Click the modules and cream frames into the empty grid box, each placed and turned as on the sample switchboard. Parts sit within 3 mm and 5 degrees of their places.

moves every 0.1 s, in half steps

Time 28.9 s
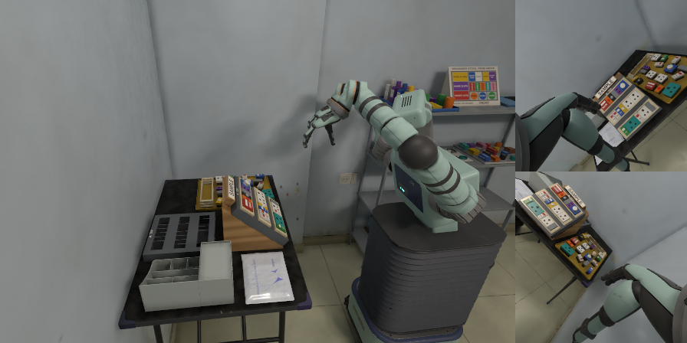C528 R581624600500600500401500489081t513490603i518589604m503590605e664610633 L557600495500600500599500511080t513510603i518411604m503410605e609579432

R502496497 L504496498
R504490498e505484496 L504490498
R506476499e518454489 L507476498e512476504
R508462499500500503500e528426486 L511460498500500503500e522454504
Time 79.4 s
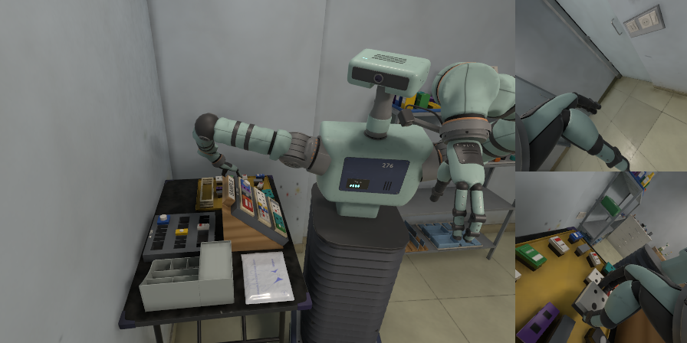C528 R474673554500600500599500512039t513512604i517564605m503564605e463584493 L577569349500600500513500599080t513510603i518411604m503410605e649544398

R416488469
R413492453
R422496434
R437496418499502502500
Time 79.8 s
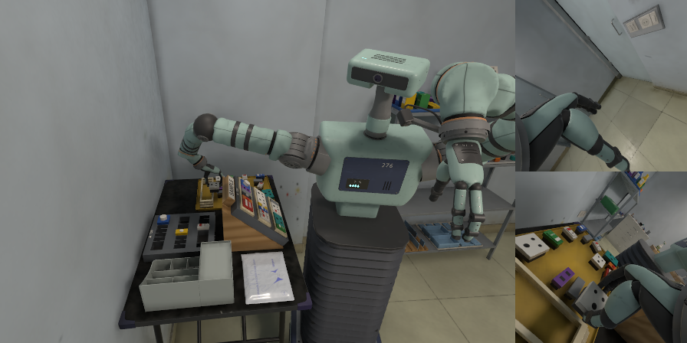C528 R454671544500600501599500511039t513512604i517564605m503564605e462583490 L577569349500600500513500599080t513510603i518411604m503410605e649544398

R455496404
R472496397
R489496394
R502496394
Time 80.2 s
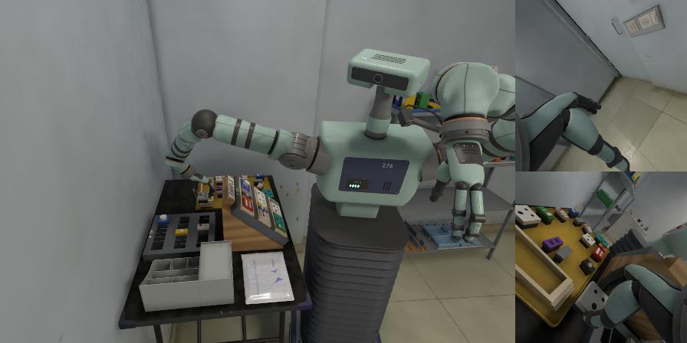C528 R447671521500600501599500511039t513512604i517564605m503564605e463576482 L577569349500600500513500599080t513510603i518411604m503410605e649544398

R511498398
R516500405
R517502420
R517504440
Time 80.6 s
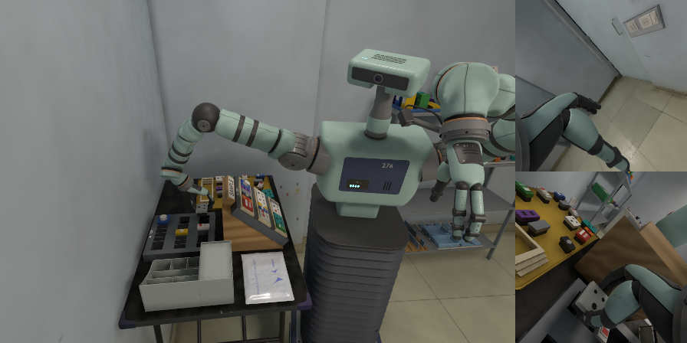C528 R449672500499600501599501511039t513512604i517564605m503564605e465570476 L577569349500600500513500599080t513510603i518411604m503410605e649544398

R512504464
hold
R503498500498500499500
hold
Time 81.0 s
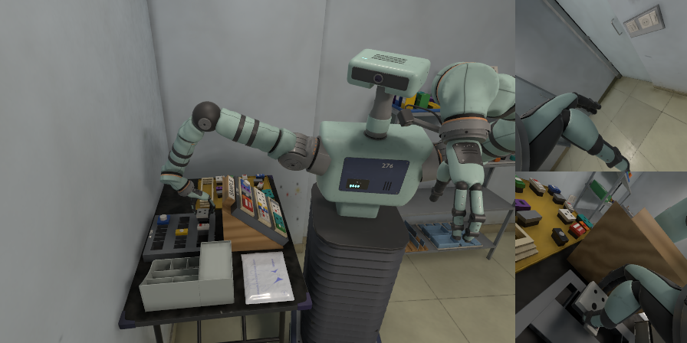C528 R451673495500600500599500511039t513512604i517564605m503564605e466569475 L577569349500600500513500599080t513510603i518411604m503410605e649544398

hold
hold
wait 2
R503508502
R503518502500498500500
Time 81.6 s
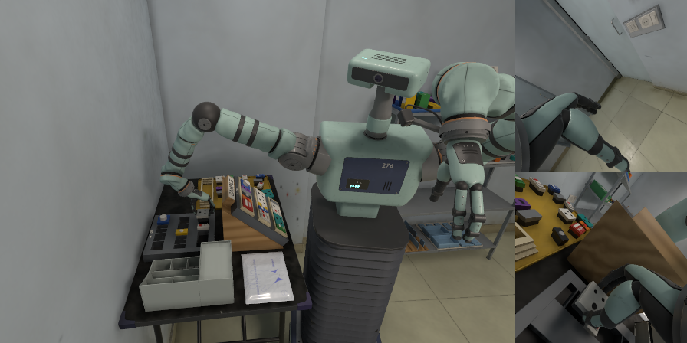C528 R451673495500600500599500511039t513512604i517564605m503564605e465570476 L577569349500600500513500599080t513510603i518411604m503410605e649544398

R503520502
R503516502
R502510501
R502506501
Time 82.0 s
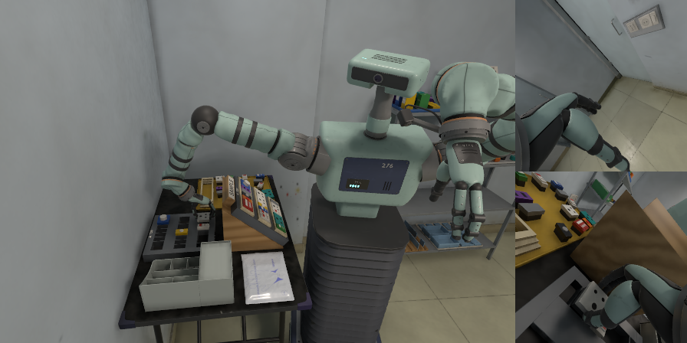C528 R451678495500600500599500511039t513512604i517564605m503564605e464573477 L577569349500600500513500599080t513510603i518411604m503410605e649544398

R501504506t500523495i500486497
R500500507
R503500500
R506500495
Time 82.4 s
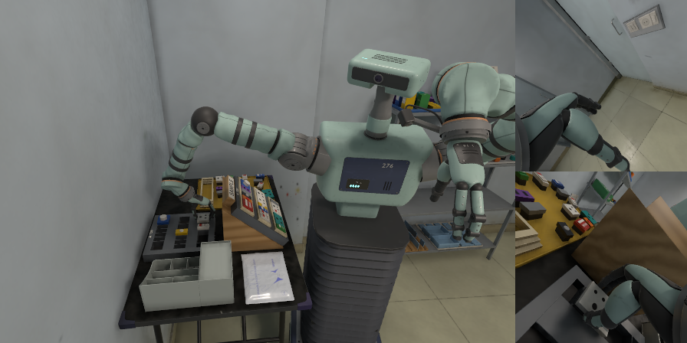C528 R451679495500600500599500511039t512512604i517564605m503564605e464574478 L577569349500600500513500599080t513510603i518411604m503410605e649544398

R504502498
R500504503
hold
hold
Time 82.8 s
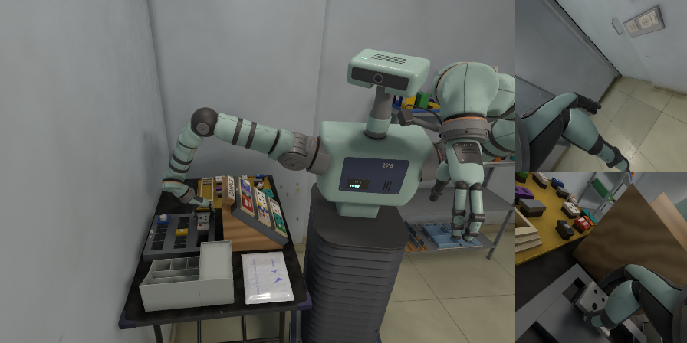C528 R451680495500600500599500511039t512512604i517564605m503564605e463575478 L577569350500600500513500599080t513510603i518411604m503410605e649544398

hold
R503504502t503533490i500479494m501487496
R503512502t504541485i500473492m501484495
R502514501t504542484i499473491
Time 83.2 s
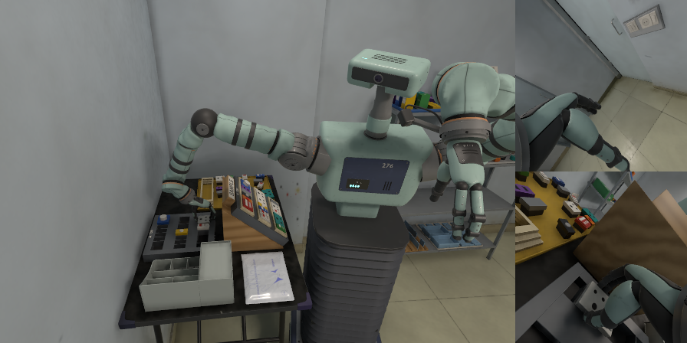C528 R451682495500600500599500511039t512512604i519563605m504564605e463576479 L577569349500600500513500599080t513510603i518411604m503410605e649544398

R502512501t504543483i498472491m500483495
R502514501
R502520501
R502522501
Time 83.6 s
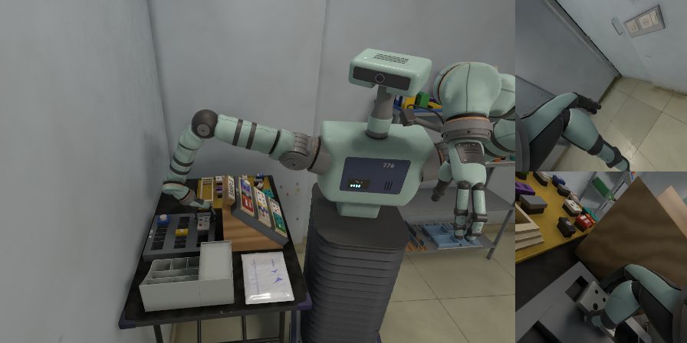C528 R451683495500600500599500511038t511512604i516563605m503563605e463577480 L578569349500600500513500599080t513510603i518411604m503410605e649544398

R500518500498500499500
R500510500
R502500501
R500498503
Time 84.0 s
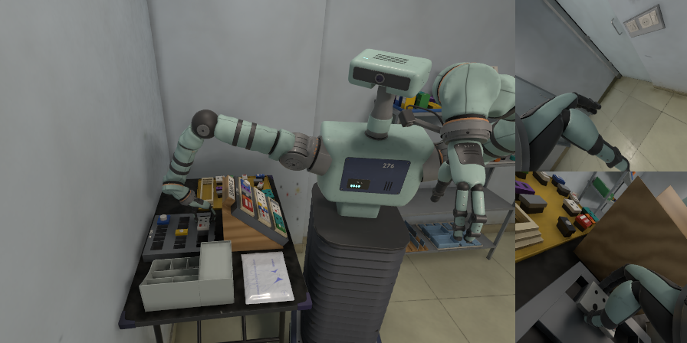C528 R451683495500600500599500511038t511512604i515563605m503563605e463577480 L577569349500600500513500599080t513510603i518411604m503410605e649544398

hold
hold
Rt504534490i501478494m501487496
R502498501t501512498i501492499m500495499
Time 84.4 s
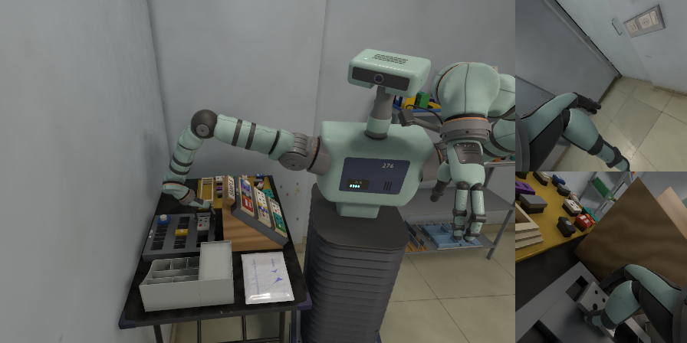C528 R451683495500600500599500511039t511512604i515563605m503564605e463577480 L577569349500600500513500599080t513510603i518411604m503410605e649544398

Rt500499500i500501500m500501500
R502496501t500499500i499501500m500501500
Rt500499500i499502500m500502500
R502492501t500499500i499502500m500502500
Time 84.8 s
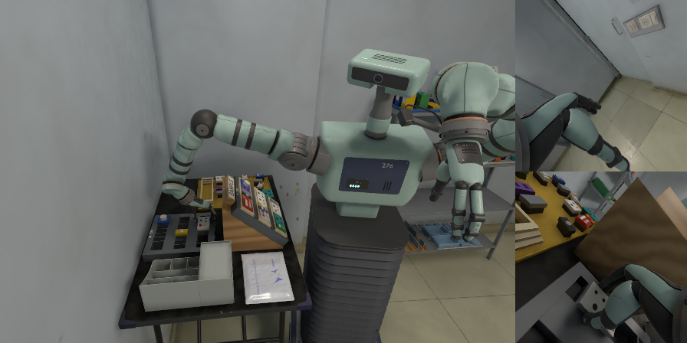C528 R451682495500600500599500511044t511510604i515566605m503566606e463576479 L577569349500600500513500599080t513510603i518411604m503410605e649544398

R503484502t500495500i500505500m500505500
R503476502t501494500i501508500m501507500
R503468502t501497500i502505500m501504500
R501466506t501500500i502501500
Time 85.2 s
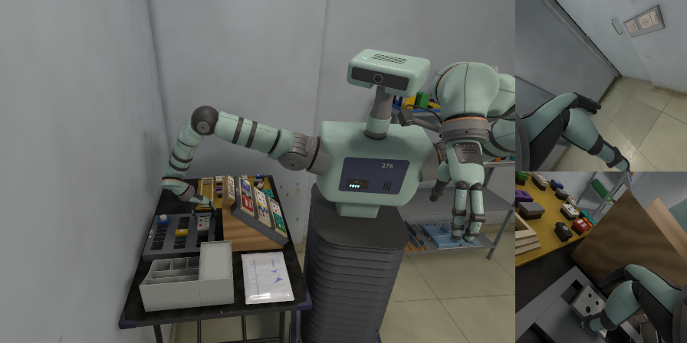C528 R451678495500600500599500511054t512505604i516572605m503572606e464573477 L577569349500600500513500599080t513510603i518411604m503410605e649544398

R497478520t501502500
R492492541i501499500
R485498566
R483498587
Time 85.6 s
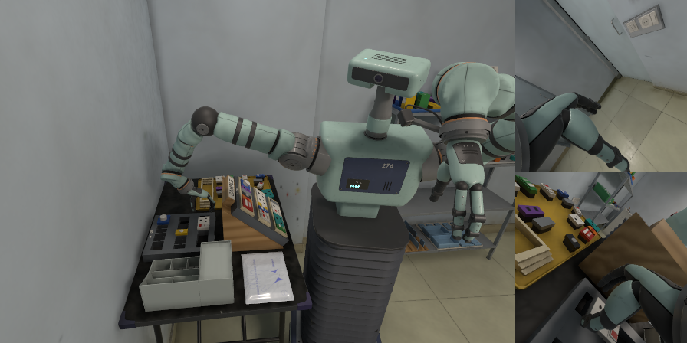C528 R448676506501600499599499511052t512507604i517571605m504572606e464574479 L577569349500600500513500599080t513510603i518411604m503410605e649544398

R485498601
R487498610500498503500
R493496612
R503496612502498501500
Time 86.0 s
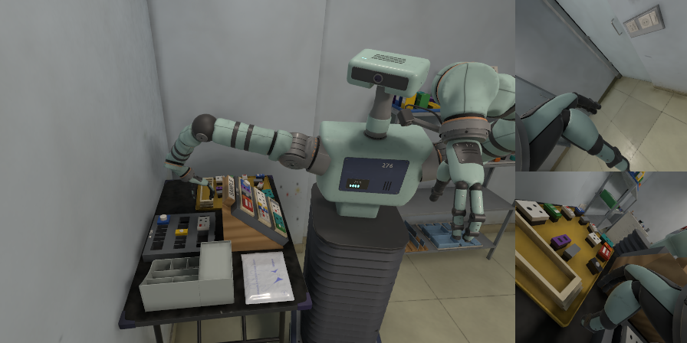C528 R445676530500600499599500512052t513507604i517571605m504572606e462582487 L577569349500600500513500599080t513510603i518411604m503410605e649544398

R520498610502496501500
R537498605502492501500
R554500585502488501500
R568504563502488501500
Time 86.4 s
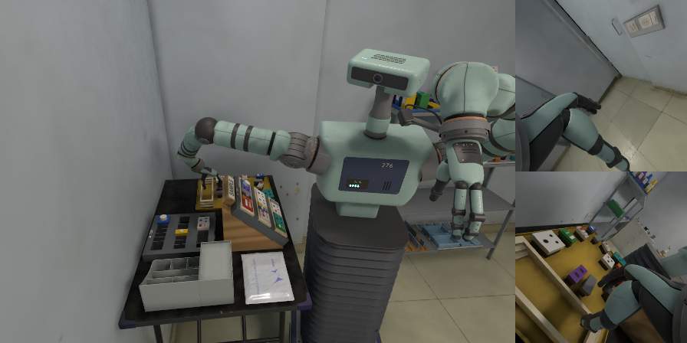C528 R454676550500600499598500519052t513507604i517571605m504572606e462588495 L577569350500600500513500599080t513510603i518411604m503410605e649544398

R565514536502490501500
R551522515500490500500
R528526506
R509528502
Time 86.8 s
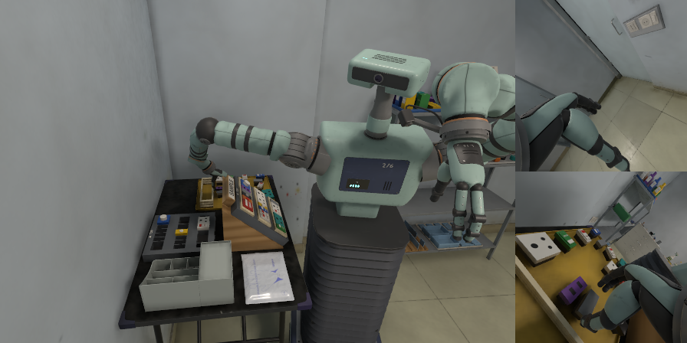C528 R463681554500600499597500524052t513507604i517571605m504572606e463589497 L577569349500600500513500599080t513510603i518411604m503410605e649544398

R502524501
R502516501
R502508501
hold
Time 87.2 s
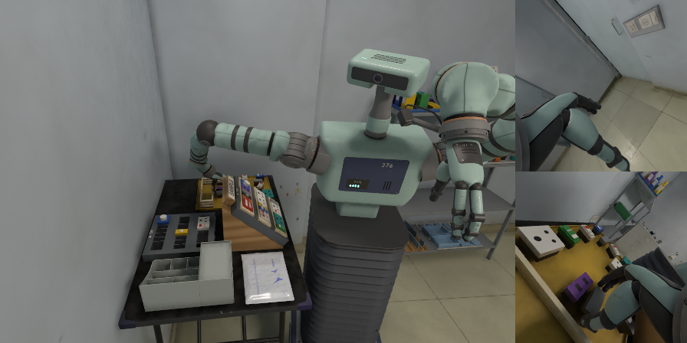C528 R463685554500600499597500524052t513507604i517571605m504572606e463591498 L577569350500600500513500599080t513510603i518411604m503410605e649544398

hold
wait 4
Rt500505500i500495500m500495500
hold
Rt500505500i500495500m500495500
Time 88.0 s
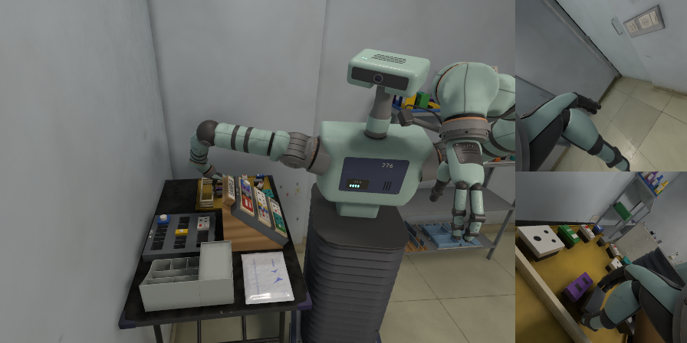C528 R463685554500600499597500524046t513510604i517568605m504568606e463591498 L577569349500600500513500599080t513510603i518411604m503410605e649544398

Rt500504500i500495500m500495500
Rt500499500i500495500m500494500
Rt500503500i500498500m500499499
Rt501513499i500494499m500498499
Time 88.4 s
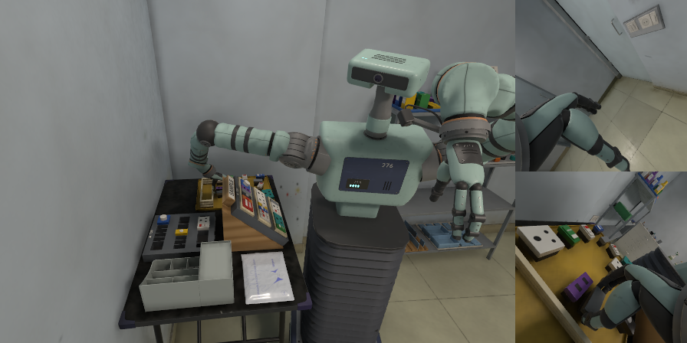C528 R463685554500600499597500524043t513509604i517564605m504564606e463591498 L577569349500600500513500599080t513510603i518411604m503410605e649544398

Rt502522496i500490498m500496498
R502490501t502524495i500488497m500493498
R502478501t501523495i500485497m500491498
R502464501
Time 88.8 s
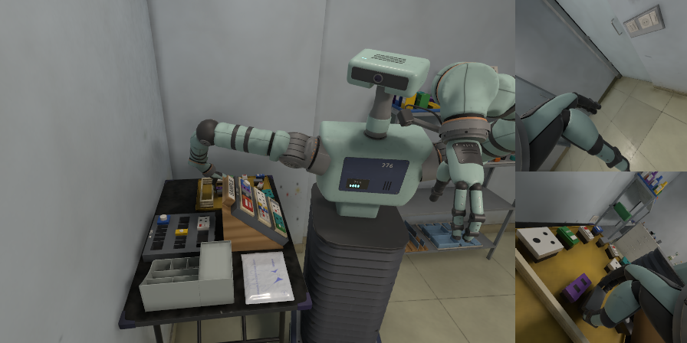C528 R463684554500600499597500524040t513513604i518565605m504566605e463590498 L577569349500600500513500599080t513510603i518411604m503410605e649544398

R502452501
R493450500500502500500
R472458494500506500500
R449468482500510500500
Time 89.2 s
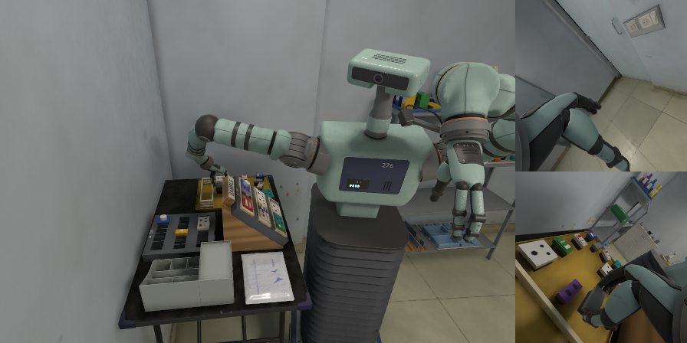C528 R460674553500600500598500522040t513513604i518565605m504565605e462585494 L577569349500600500513500599080t513510603i518411604m503410605e649544398

R431478461500514500500
R433488435500514500500
R451494409500510500500
R473496390500508500500
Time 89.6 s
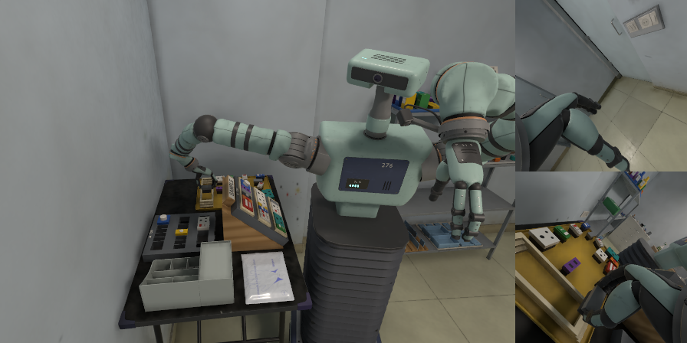C528 R447671542500600500599500513040t513513604i518565605m504565605e462584490 L577569350500600500513500599080t513510603i518411604m503410605e649544398

R496496382
R513496385
R521500396
R522504414
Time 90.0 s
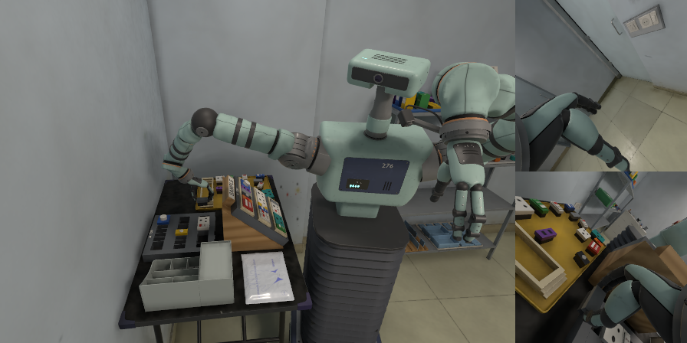C528 R447672514500600501599500511040t513513604i518565605m504565605e464574479 L577569349500600500513500599080t513510603i518411604m503410605e649544398

R521510436
R514510461
R508502486
R504498498
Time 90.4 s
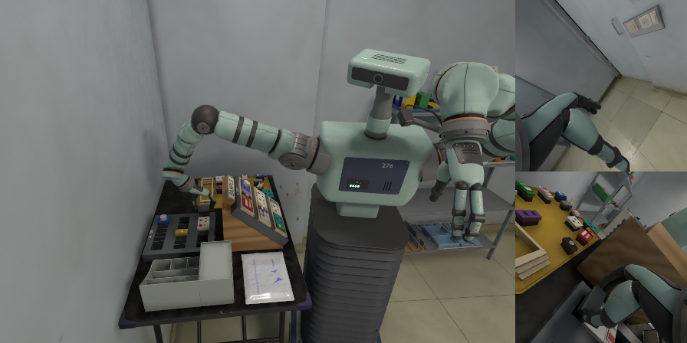C528 R450674504500600501599500511040t513513604i518565605m504565605e465572477 L577569349500600500513500599080t513510603i518411604m503410605e649544398

hold
hold
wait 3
R502504501497502500500
R502512501497504500500
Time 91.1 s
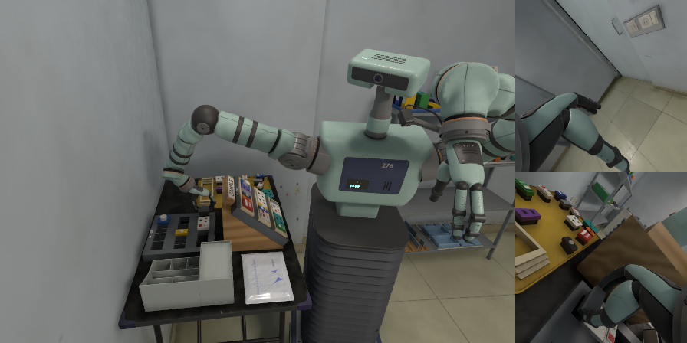C528 R450674504500600500599500510040t513513604i518565605m504565605e464573477 L577569349500600500513500599080t513510603i518411604m503410605e649544398

R502516501
R502514501
R502510501
R502508501499500502500
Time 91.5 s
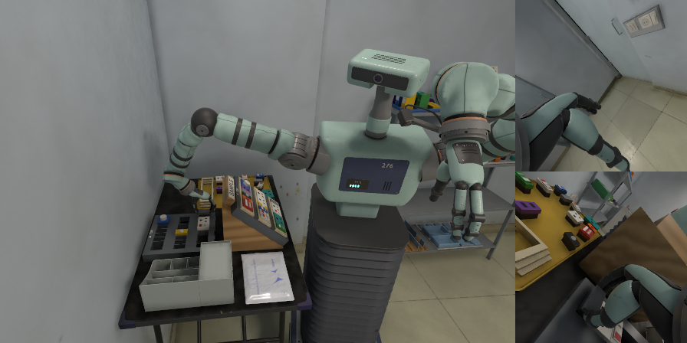C528 R450678504500600499600500509040t513513604i518565605m504565605e463575479 L577569349500600500513500599080t513510603i518411604m503410605e649544398

R500504503
R498500503
R503500500t503523495i499485497
R508502496
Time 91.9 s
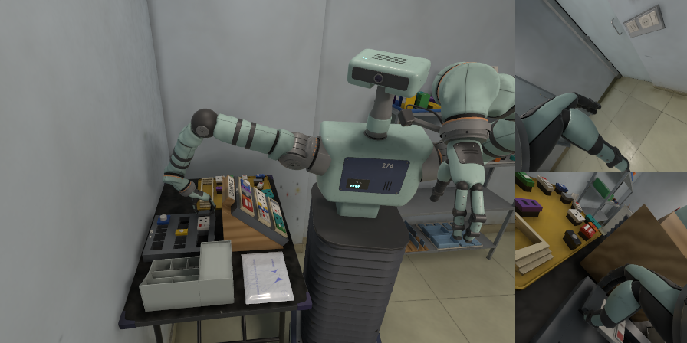C528 R450679504500600499600500509040t512513604i518565605m504565605e463576480 L578569349500600500513500599080t513510603i518411604m503410605e649544398

R504504498
R500504503
R500504503
R500502503
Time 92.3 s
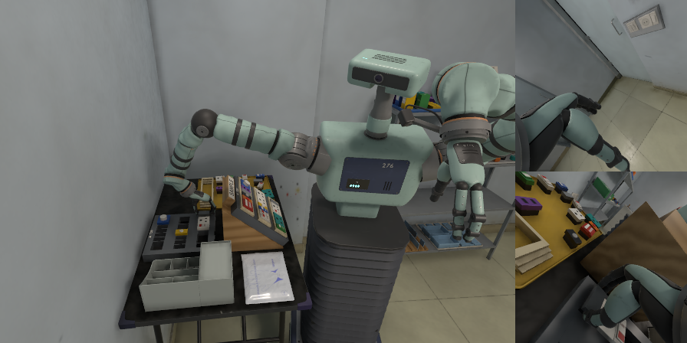C528 R450680504500600499600501509039t513513605i517565605m504565605e463576480 L578569349500600500513500599080t513510603i518411604m503410605e649544398

hold
hold
R502510501t502532490i500479495m500489497
R502516501t503535489i500477494m500487497
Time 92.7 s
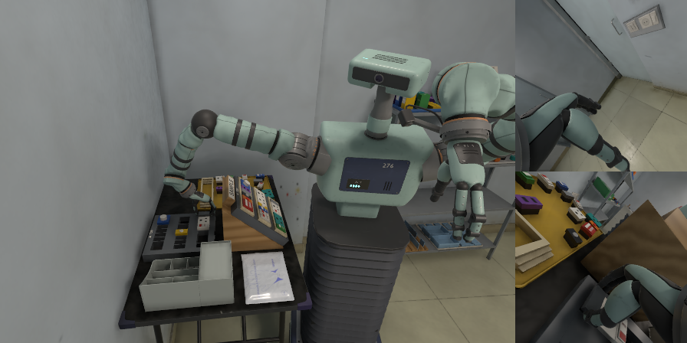C528 R450681504499600499600501509039t513513604i518565605m503565605e463577480 L577569349500600500513500599080t513510603i518411604m503410605e649544398

R500518503t503536488i499476494m500486497
R502516501
R502520501
R502524501i500476493m501486496
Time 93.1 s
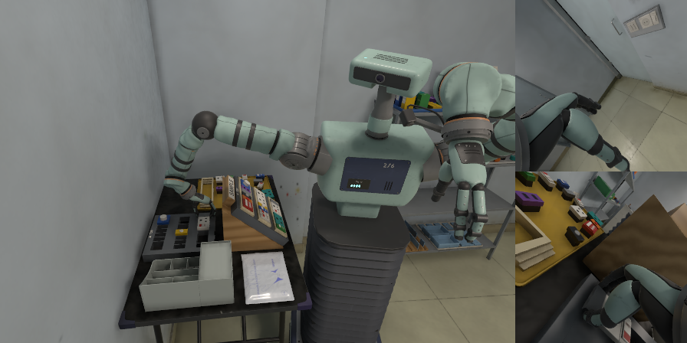C528 R450683504499600499600501509039t513513605i516564605m503564605e462579482 L578569349500600500513500599080t513510603i518411604m503410605e649544398

hold
hold
R499510502
R500502503
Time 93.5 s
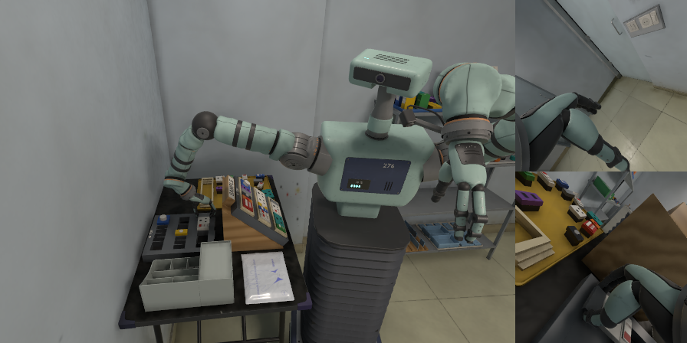C528 R450683503500600499600500509039t513512605i517564605m504564605e462579482 L578569349500600500513500599080t513510603i518411604m503410605e649544398

R500500503
hold
hold
hold
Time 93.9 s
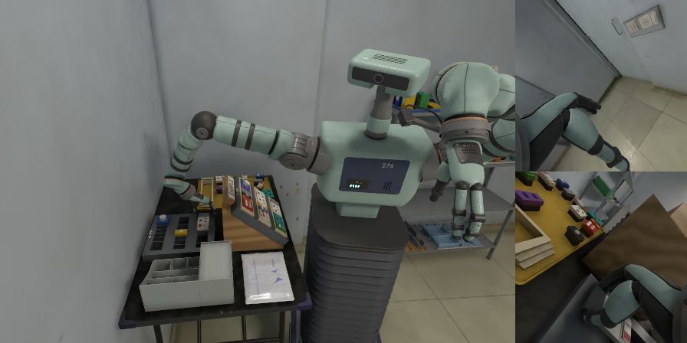C528 R450683503499600499600501509039t513512605i517563605m504564605e462578481 L577569349500600500513500599080t513510603i518411604m503410605e649544398

R502500504t502529492i500483496m500490497
R502498504t501510499i500494499m500497499
Rt500499500i500501500m500501500
R502496504t500499500i500501500m500501500
Rt500499500i500502500m500502500
R502494501t500498500i500502500m500502500
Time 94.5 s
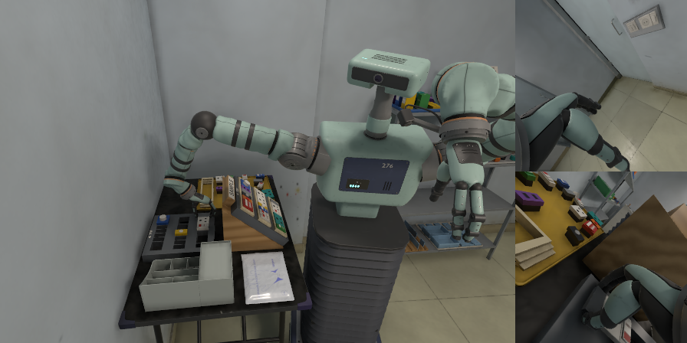C528 R450683504500600499600501509044t512510605i517566605m503566605e462578481 L577569349500600500513500599080t513510603i518411604m503410605e649544398

R502484501t501494499i500506500m500506500
R503476502t500493499i500508500m500507500
R503476502t500496500i501506500m500505500
R502478501t500499500i501502500
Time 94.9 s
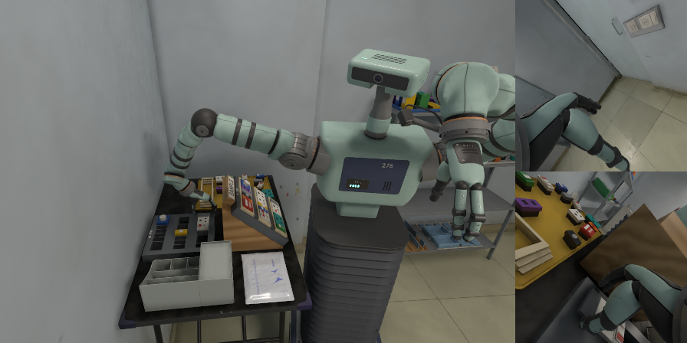C528 R450678504499600499600501509056t513504604i517573605m503573605e463576480 L577569349500600500513500599080t513510603i518411604m503410605e649544398

R502486501t500502500
Rt500502500
hold
hold
R496492522498502499500t500506500i500494500m500494500
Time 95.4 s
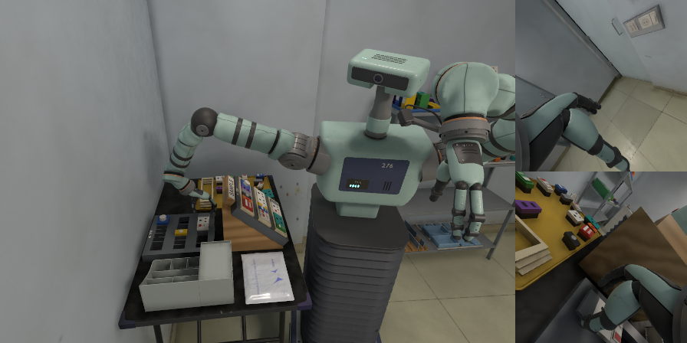C528 R449678504500600499600500509054t513506604i518573605m503573605e463575479 L577569349500600500513500599080t513510603i518411604m503410605e649544398

R491488546m500490500
R486490572497504500500m500495500
R486492592494506501500t500505500i500495500m500495500
R494496608492508501500t500504500i500495500m500497500
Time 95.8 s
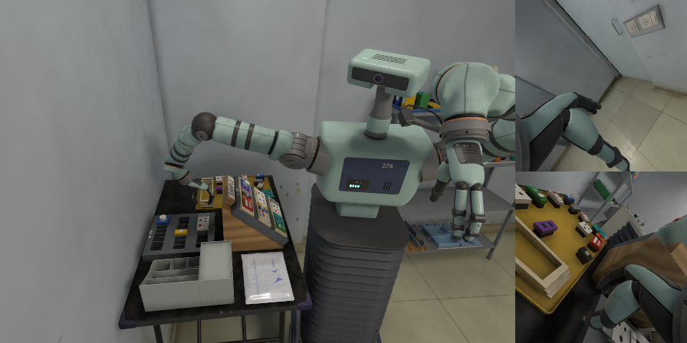C528 R446676521500600495600500505040t513512604i518566605m503565605e462580485 L577569349500600500513500599080t513510603i518411604m503410605e649544398

R508498613490510500500t500504500
R544498598489512502500t500499500i500500501m500499500
R578498573489514502500t500509499i500495499m500497499
R596500535489512502500t500501500i500499500m500499500
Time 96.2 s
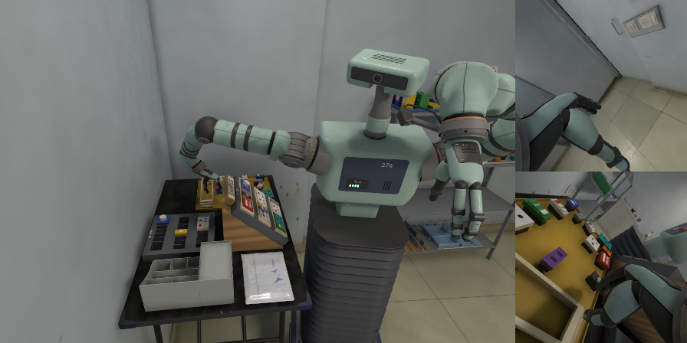C528 R457676539499599486600500495032t513517604i518562605m503562605e462587495 L577569350500600500513500599080t513510603i518411604m503410605e649544398

R596504502492510501500t500508499i500494499m500497500
R577512487496506499500t500499501i500501501m500501501
R554520485496504499500i500501500
R529528492
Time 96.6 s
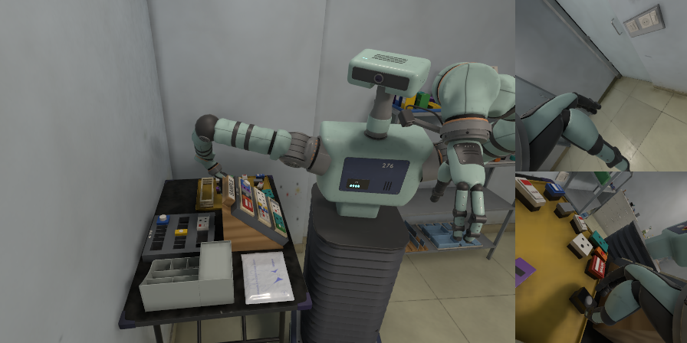C528 R471679537498598482600501491030t513518604i518561605m503561605e463585495 L577569349500600500513500599080t513510603i518411604m503410605e649544398

R511528498m500501500
R503524502t500499500
R502516501
R500506500
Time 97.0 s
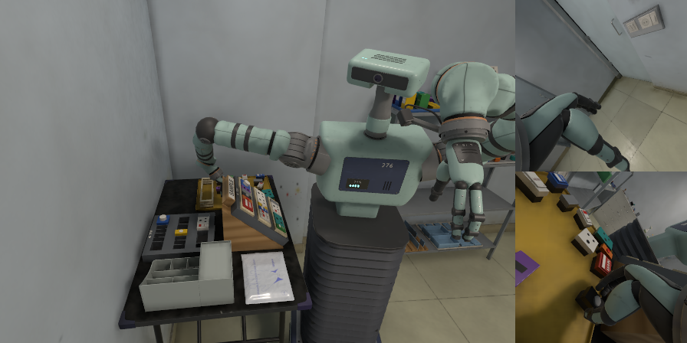C528 R472685537498598482600500491033t513517605i518562605m503562605e463588497 L577569350500600500513500599080t513510603i518411604m503410605e649544398

hold
R503498500
hold
hold
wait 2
